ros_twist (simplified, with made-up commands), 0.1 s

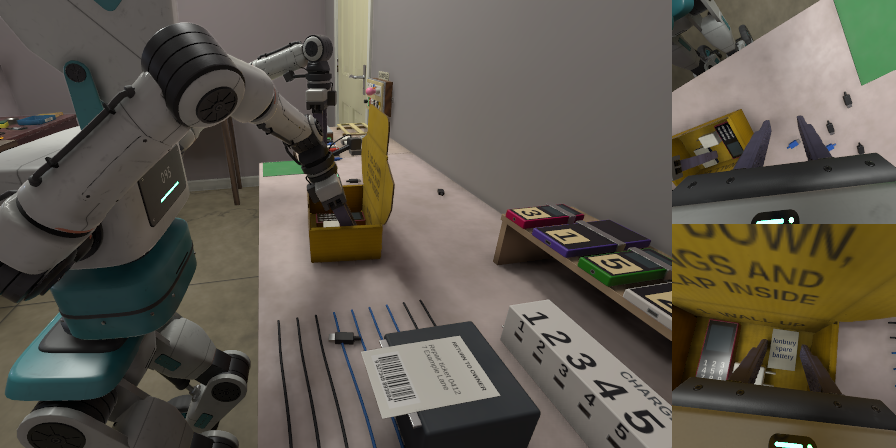R 512 36 22, 41 0 -91, -1 -100 0, 61. L 456 341 144, 0 -1 -100, 24 97 -1, 49. Camera 405 -637 405, 8 89 -46, 100 -10 -1

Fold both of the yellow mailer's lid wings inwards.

right_twist: {linear: {x: -0.002, y: 0.001, z: 0.011}, angular: {x: 0.00, y: 0.00, z: 0.00}}
right_gripper: {position: 0.062}
left_twist: {linear: {x: 0.057, y: -0.022, z: 0.018}, angular: {x: -0.04, y: -0.02, z: -0.72}}
left_gripper: {position: 0.039}
